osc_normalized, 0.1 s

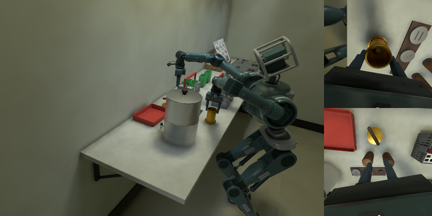R 576 -264 997, 0 0 -100, -19 -98 0, 34. L 340 -69 893, 1 -1 -100, 90 -43 1, 66. Base. Camera 701 1350 1574, -1 -90 -44, -100 -2 6

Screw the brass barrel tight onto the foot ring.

[0.000, 0.000, 0.000, 0.000, 0.000, 0.000, 0.37, -0.005, 0.007, -0.016, 0.000, 0.000, -0.260, 0.02, 0.000, 0.000, 0.000]
